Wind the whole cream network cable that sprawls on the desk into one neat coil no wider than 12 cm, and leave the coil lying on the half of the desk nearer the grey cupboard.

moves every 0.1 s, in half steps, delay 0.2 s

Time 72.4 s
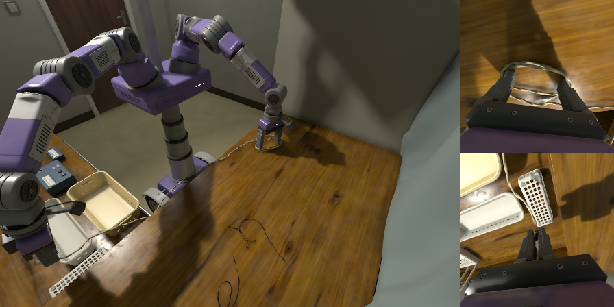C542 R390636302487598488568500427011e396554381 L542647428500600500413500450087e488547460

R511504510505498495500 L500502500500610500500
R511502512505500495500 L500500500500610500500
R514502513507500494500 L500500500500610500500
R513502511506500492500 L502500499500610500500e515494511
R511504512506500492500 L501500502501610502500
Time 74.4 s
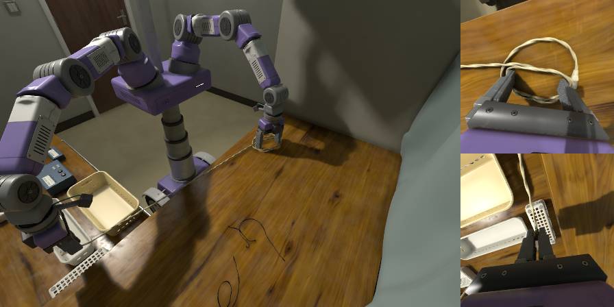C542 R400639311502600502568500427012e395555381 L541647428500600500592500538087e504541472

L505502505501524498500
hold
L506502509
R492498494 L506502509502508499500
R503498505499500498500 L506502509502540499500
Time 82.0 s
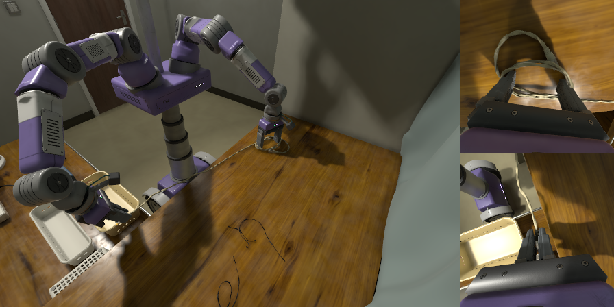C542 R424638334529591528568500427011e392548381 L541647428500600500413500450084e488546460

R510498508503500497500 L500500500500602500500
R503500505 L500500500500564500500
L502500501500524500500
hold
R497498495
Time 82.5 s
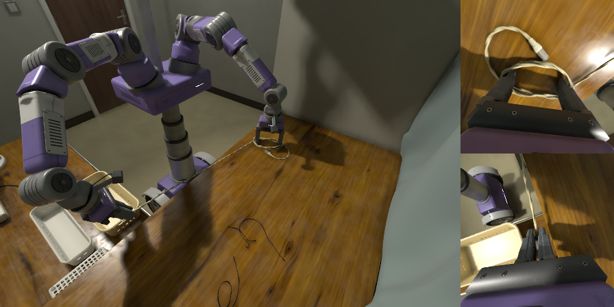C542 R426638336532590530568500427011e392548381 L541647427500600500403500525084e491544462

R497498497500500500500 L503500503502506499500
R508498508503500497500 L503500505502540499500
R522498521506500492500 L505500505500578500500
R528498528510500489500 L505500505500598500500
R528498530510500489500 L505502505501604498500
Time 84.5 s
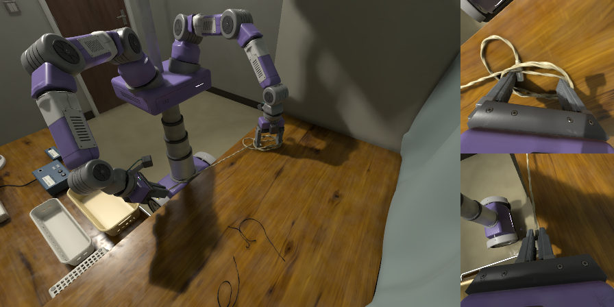C542 R447638356545578543569501427011e393544381 L541646427499600499598501521083e505541474

R503500503 L508502508503540497500
R516500514500502500500 L508504508501580498500
R524498523501502498500e496496501 L509504510501600498500e513504511
R527500526503500497500 L507504511501604498500
R525500526503500497500 L506502509503606497500
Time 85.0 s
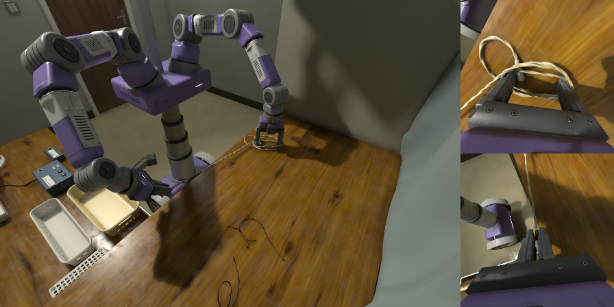C542 R450638359546577544568501427011e394543382 L541647427499600499599501483083e507541475

R528500528503500495500 L509504510503606497500
R530500527 L511504510501606498500
R529502525501502498500 L511504510501606498500
R527500524501502498500 L511504510501606498500
R524502523501502498500 L511504510501606498500
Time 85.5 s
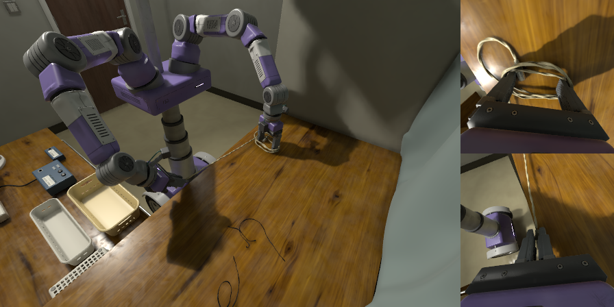C542 R460638368549574547569500427011e395543382 L540646427499600499544500410083e510543479

R521500517501500498500 L511504510501606498500
R519500516501500498500 L513504511501608498500
R515500509 L511504512499608498500
R509502504498502501500 L511504512499602498500
R502500499 L511504510501568498500
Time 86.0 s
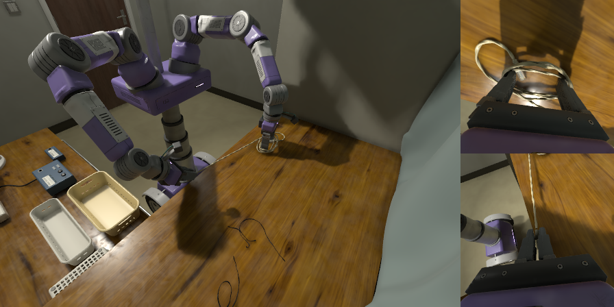C542 R468638376552570550569500427011e397544381 L540646427499600500451499413082e514545482

L511504510503528497500
R489500488499500502500
hold
R489502488
R491502490 L511504510501502498490
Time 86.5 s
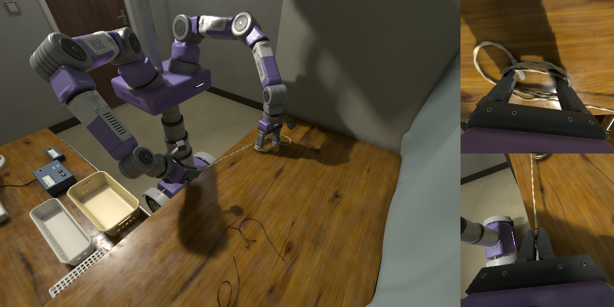C542 R470638378552569550569501427011e398544381 L540646427499600499422499438083e516546484

R501502498498502501500 L511504510501502498490
R512502507500502500500 L511502512502502499490
R520502513502500499500 L511502510502502499490
R525500518501500498500 L507502504502500499490
R518500514501500498500 L509502502502500499490
L510502499500500500490
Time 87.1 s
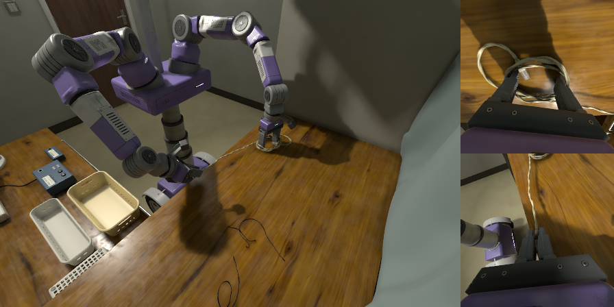C542 R473638380553568550568501427011e400545381 L542646428500600500421500439072e516546485

L508502500500500500490
L507500502500500500490
L504500501500500500490
L502500499500500500490
hold
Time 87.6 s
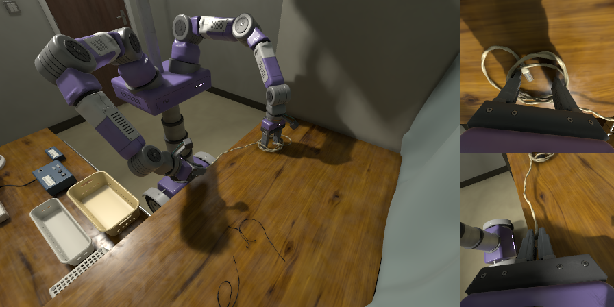C542 R475638381554567551568500427011e401545381 L544647428500600500421500439062e516548485

L500500500500500500490
L500500500500500500490
L500500500500500500460
L500500500500500500460
L500500500500500500472
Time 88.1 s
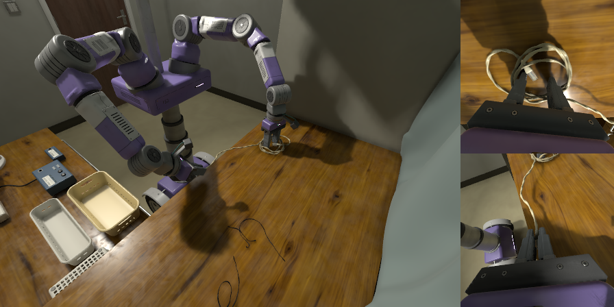C542 R475638381554567551568500427011e401545381 L544647428500600500421500439042e516548485

hold
hold
L493500496500462500500
L485498491500426500530
L484498488500414500500
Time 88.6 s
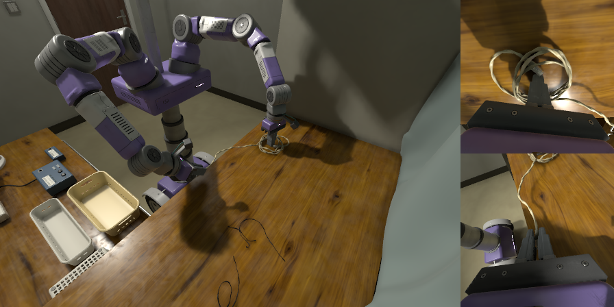C542 R475638381554567551568500427011e401545381 L544647428500600500421500439000e516548485

L488500487500412500500
L495502487500412500500
L501500489500418500500
L505500495500448500500
L506500498
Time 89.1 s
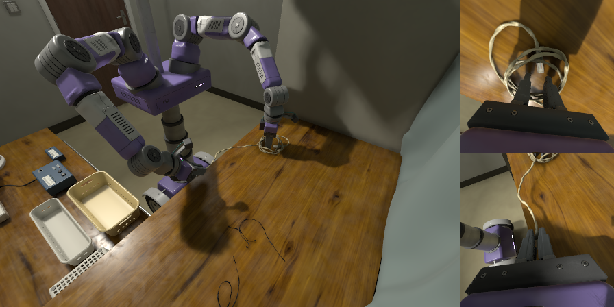C542 R475638381554567551568500427011e401545381 L541647425500600500486500401030e513546480

L513500501
L519500503500500500500
L521500503
L519500503500500500470
L513500501
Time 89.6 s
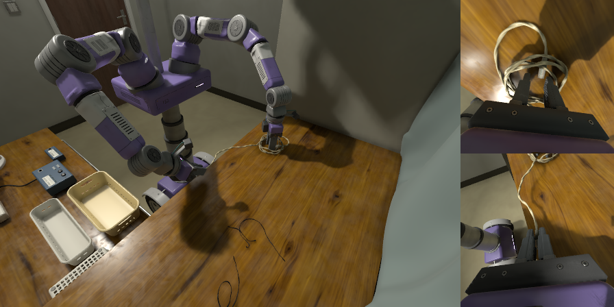C542 R475638381554567551568500427011e401545381 L544647424500600500509500400030e512548479

hold
hold
hold
hold
hold
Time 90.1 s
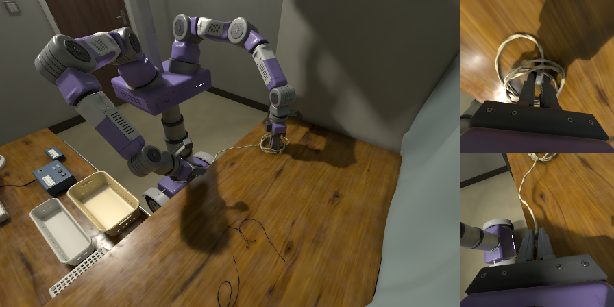C542 R475638381554567551568500427011e401545381 L547647425500600500509500400011e513550480

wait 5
L484500496500520500500
L469498492500540500500
L463498491500556500500
L464498497500566500500
L468500502500570500500
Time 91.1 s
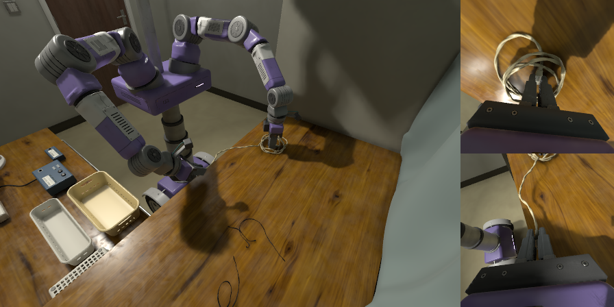C542 R475638381554567551568500427011e401545381 L543647424500600500494500400010e512548479

L473500507500572500500
L478500512500570500500
L483502515500562500500
L492500510500536500500
L499500504500512500500
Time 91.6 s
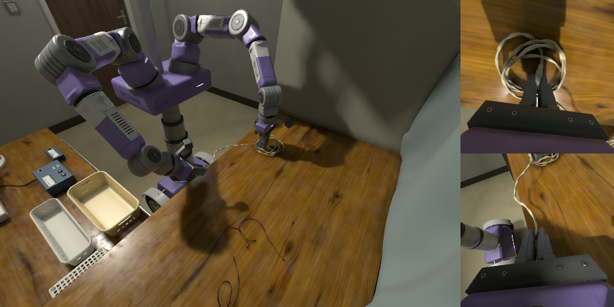C542 R475638381554567551568500427011e401545381 L535646425500600500435500424010e513544482

hold
hold
L496500493
L495500487500500500512
L495500489
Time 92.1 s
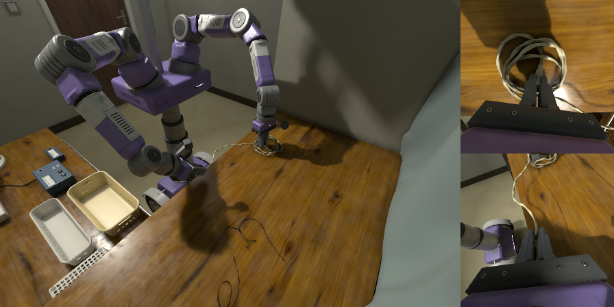C542 R475638381554567551568500427011e401545381 L534647426500600500423500436010e514543483

hold
hold
hold
hold
L500494500
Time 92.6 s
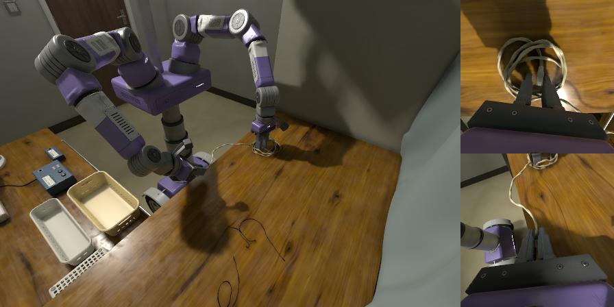C542 R475638381554567551568500427011e401545381 L533647424500600500423500436022e513544482

L504464501
L506436500500492500487
L504450501500454500500
L499482502501414502500
L500500500501396502500
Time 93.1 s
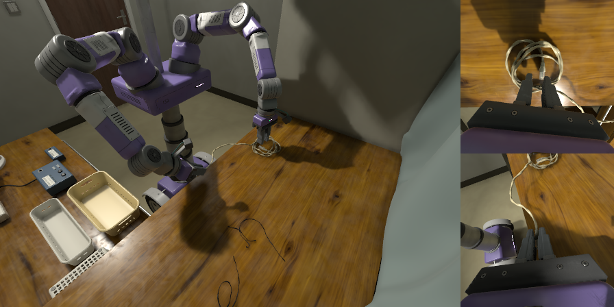C542 R475638381554567551568500427011e401545381 L534638424500600500428500431022e513539483

L502500499500392500500
L500500500500390500500
L498500501500390500500
L500500500502390499500
L499500498502392499500
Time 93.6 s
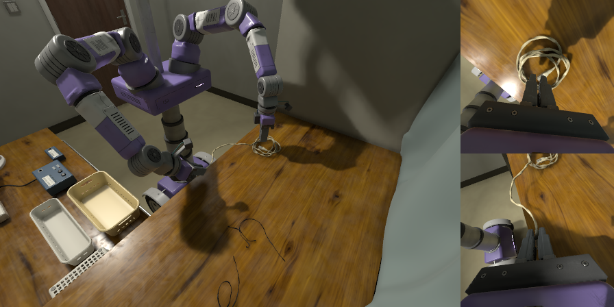C542 R475638381554567551568500427011e401545381 L534637425500600500507500400009e510535480

L500500500500392500500e476490477
L500500500500390500500
L500500500500390500500
L500500500500392500500
L500500500500392500500
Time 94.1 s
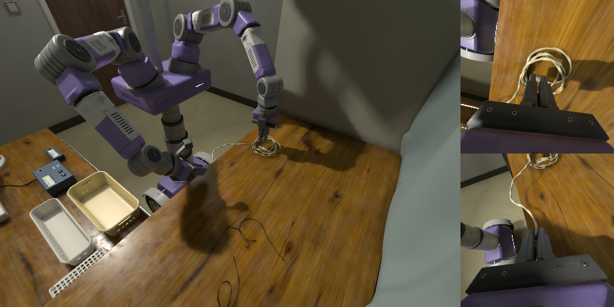C542 R475638381554567551568500427011e401545381 L534637424500600500593500464009e504532475

L500500500500390500500
L500500500500390500500
L500500500500392500500
L500500500500392500500
L500500500502392499500
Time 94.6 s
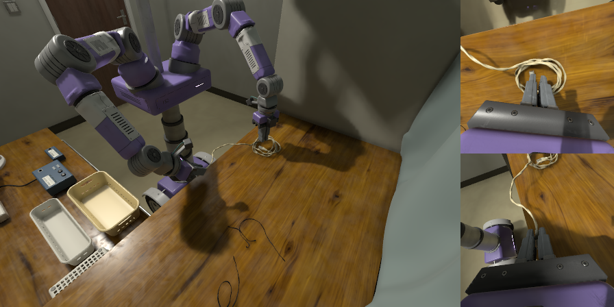C542 R475638381554567551568500427011e401545381 L534637424500600500579500561009e498531470

L498502501502390499500
L498500501500390500500
L501500502500392500500
L501500502500392500500
L500500500500392500500
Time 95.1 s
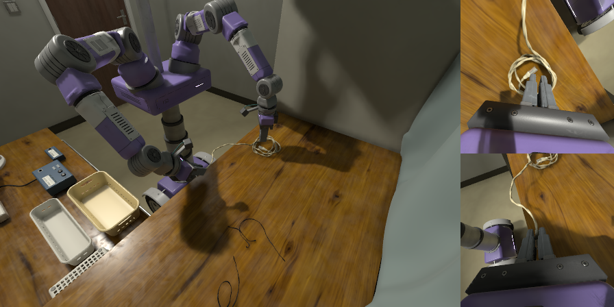C542 R475638381554567551568500427011e401545381 L534637424500600500499500600009e492532466

L500500500500390500500
L500500500499390498500
L500500500499392498500e472514480
L500502500500392500500
L499500498500390500500
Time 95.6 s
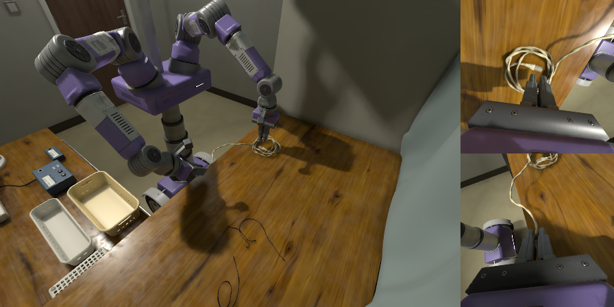C542 R475638381554567551568500427011e401545381 L534637425500600500410500543009e486534462

L500500500500390500500
L500500500500398500500
L500500500500438500500
L500500500500478500500
hold
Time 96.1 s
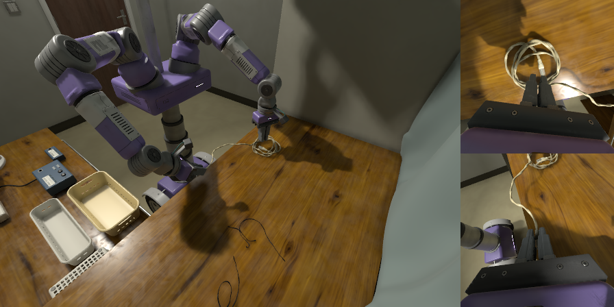C542 R475638381554567551568500427011e401545381 L534637425500600500413500450009e480538458

hold
L519506510
L535512516
L528526513
L512538505
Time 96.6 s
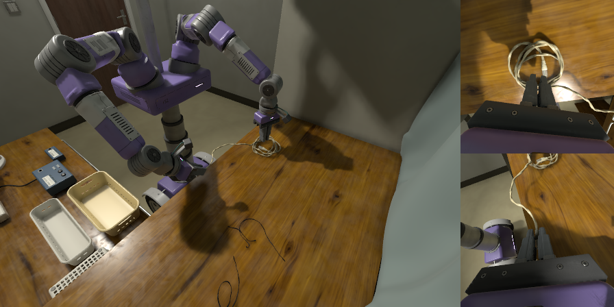C542 R475638381554567551568500427011e401545381 L537638426500600500415500447009e481539458

L502540501
L502532499499500498540
L502520499500500500540
R499500498 L503506497500500500540
R492500492501500498500 L505500495500500500540
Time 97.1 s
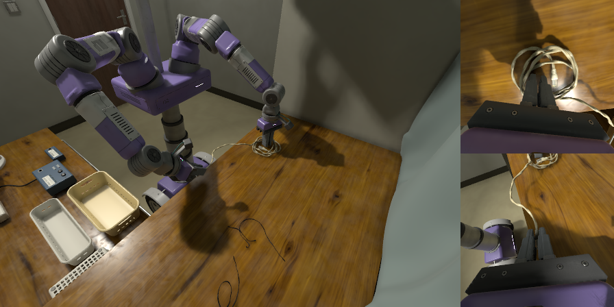C542 R475638381554567551568500427011e401545381 L540647427500600500415500447009e486546459

R482502486503500497500 L505500495500500500540
R475500482 L505500495500500500540
R472500478499500502500 L503500495
R474500480497500503500
R479500483497500503500 L502500499
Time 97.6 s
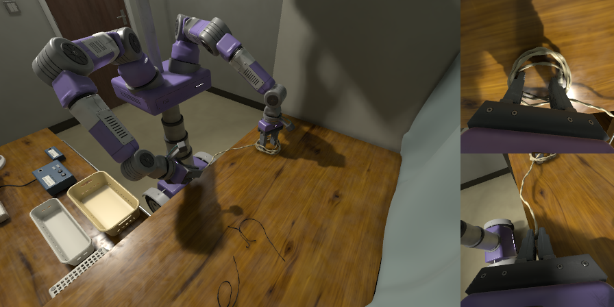C542 R471638378555566551568501427011e399546381 L541647426500600500415500447049e487548459

R487500489
hold
hold
hold
hold
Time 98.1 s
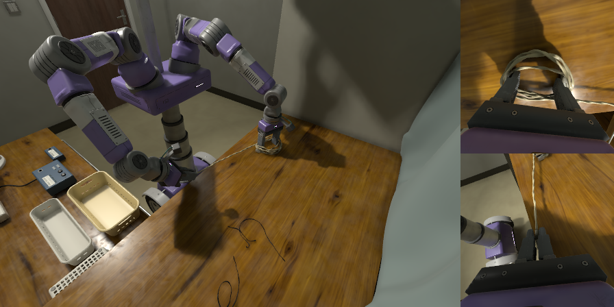C542 R468638375554568550568500427011e397545381 L541647425500600500415500447068e487548459

hold
R505500503499500502500 L503500503500544500500
R513500511497500503500e502498499 L503500503500586500503
R521500517498500501500e504496501 L505502503499602498500
R524500521501500498500e508502500 L504500501499606498504
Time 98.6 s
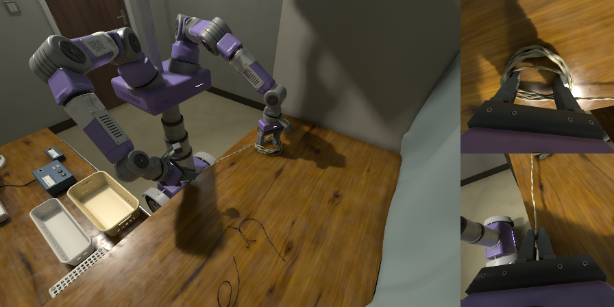C542 R469638376553568550568501427011e398545381 L540647425499600500406499466068e487548459

R526500522e508502500 L505500503500608500500
R527502524501500498500e510504499 L505500505502606499500
R527502524503500497500e512508499 L505500505502606499500
R526502522503502497500 L505500505500608500504
R526500522501502498500 L506500507499608498500
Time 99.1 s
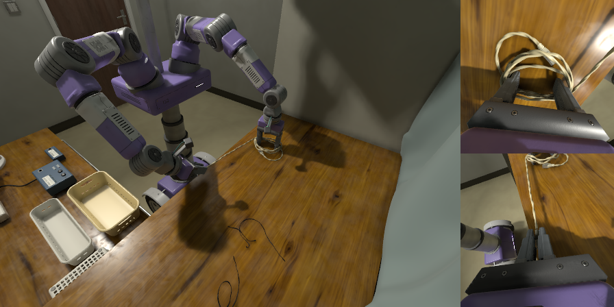C542 R476639384554566552569500427011e400546381 L540647425500600500417500556069e491545462

R526500522501502498500 L506500507501608498500e515494509
R524500521501500498500 L508500508501610498500e515496511
R523502517501500498500 L508502508502610499504
R521502515 L509502510502608499500
R518502512500502500500 L511500510501608498505
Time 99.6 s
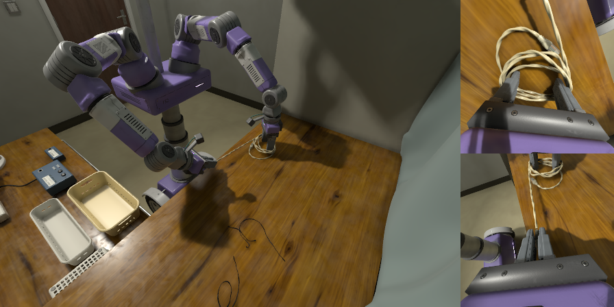C542 R485639392557562554569500427011e403548381 L540647424499600499499501600069e495543465

R514502507499502498500 L513500509499610498500
R509502502 L513502509501604498500
L513502509501568498500
R494502491
hold
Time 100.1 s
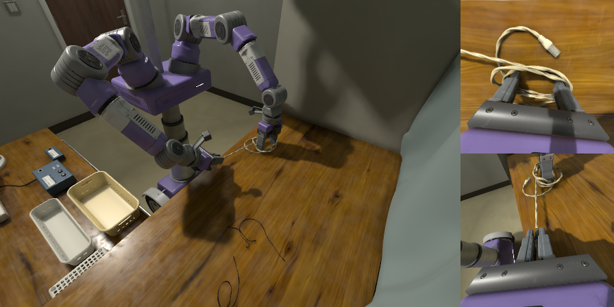C542 R491639396559559555569500427011e406551381 L539647424499600500578501562070e500542468

hold
R499502496501500502500 L514500507499548498500
R507502502 L512500507499590498500
R515502511500500500500 L513502509501606498500
R519500516501500498500 L512502507501608498500
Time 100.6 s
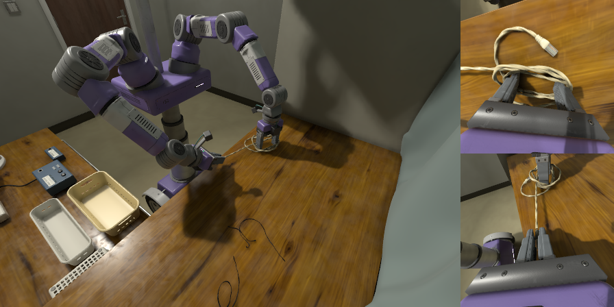C542 R492639397559559556569501427011e407551381 L539647424499600499592501540070e501542469

R521502517501502498500 L512502507499608498500
R523502519501502498500 L510502508499608498500
R526502520501502498500 L511502510501608496500
R523502519501504498500 L511502510501610496500
R523502519501506498500 L511500510501610498500
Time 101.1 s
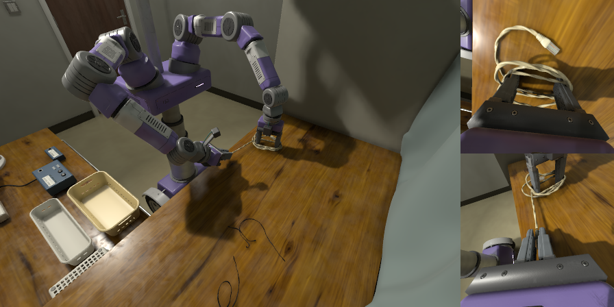C542 R499639404560555557569500427011e411554382 L540647424499600499586501449070e506543474

R523500519501504498500 L513500511501610498500e514504515
R525502516501504498500 L514502513501610496500
R524502512499506498500 L514502513501612496500
R519502510499506498500 L514502513501612498500
R516500506500504500500 L516502512501612496503
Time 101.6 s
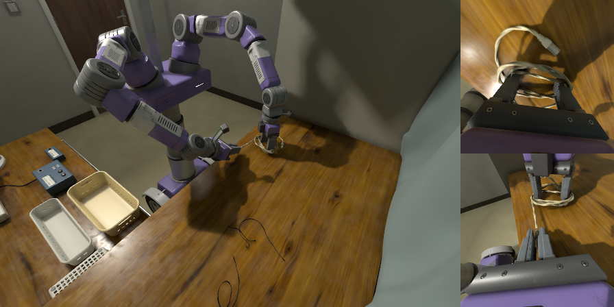C542 R508639413564551558567501426011e415558382 L539647424499600499508499400070e509544477

R516502504500502500500 L518502512501612496500
R513502501500502500500 L518502512501604496500
R503502495 L517502510501566496500
R494502491499502502500 L517500508501528496500
hold
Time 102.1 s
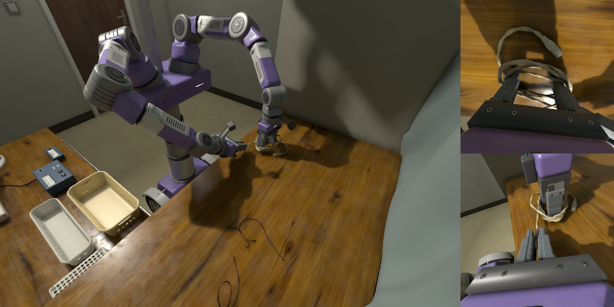C542 R515639417566548557565500424011e419562383 L539647424499600500426499433068e513546481

hold
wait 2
R501502498500500500500 L517500510501504498490
R514502505500502500500 L517500510501504498490
R521502511500502500500 L515500509499504498490
R524500512501502498500 L510500506
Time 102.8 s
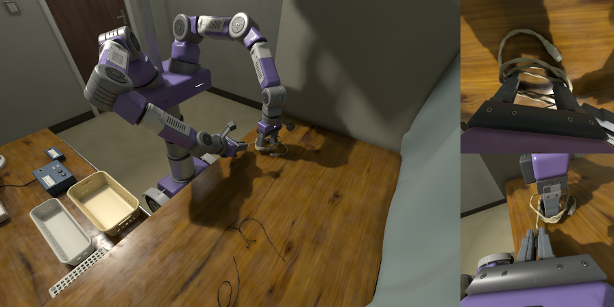C542 R515639417567548557565500424011e419563384 L539647425499600500422499437068e513546481

R517498510 L502500499500500500486
L499494498
L499460498
L500428500500494500500
R499500502 L498444501500458500490
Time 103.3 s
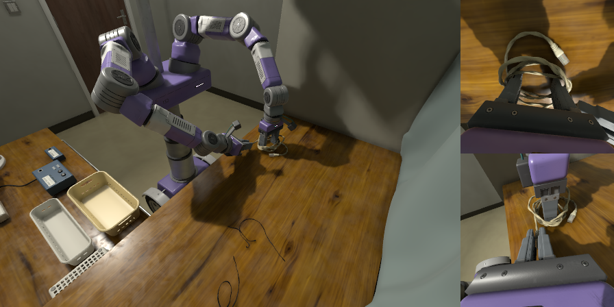C542 R520639420568547556564500423011e422564385 L541646426500600500422500438058e514546482

L498480501500420500465
L500500500500400500500
L502500499500396500500
L500500500500398500500
L500500500500398500500
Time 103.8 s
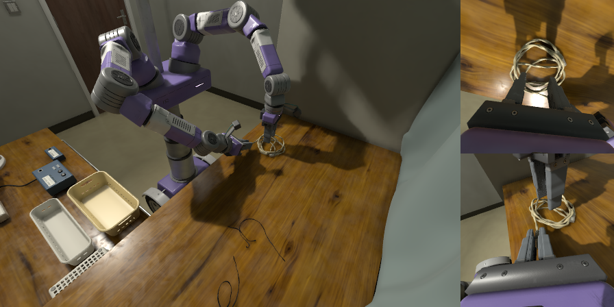C542 R520639420568547556564500423011e422565384 L541636425500600500461500408044e512537482

L500500500500398500500
L500502500500396500500
L498500501500396500500
L498500501500398500500
L500500500500398500500e478496479
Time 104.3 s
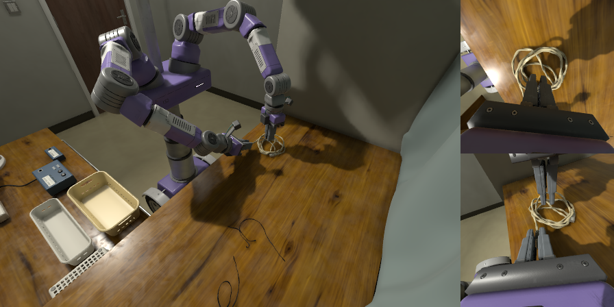C542 R520639420568547556564500423011e422564384 L541636425500600500554500416008e508535478

L500500500500398500500
L500500500500398500500
L500500500500396500500
L500500500500396500500
L500500500500398500500
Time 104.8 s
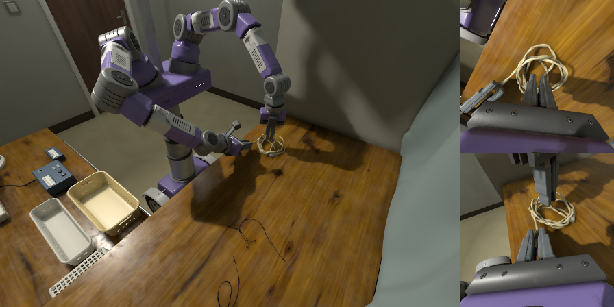C542 R520639420568547556564500423011e422564384 L541636426500600500600500496008e503534473

L500500500500398500500
L500500500500398500500
L500500500500398500500
L500500500500396500500
L500500500500396500500
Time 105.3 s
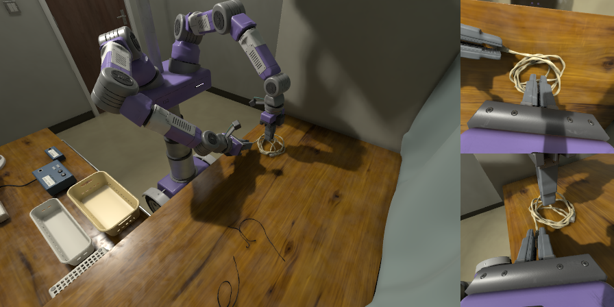C542 R520639420568547556564500423011e422564384 L541636425500600500560500580008e498534469

L500500500500398500500
L500500500500398500500
L500500500500398500500
L500500500500398500500e477510483
L500502500500396500500
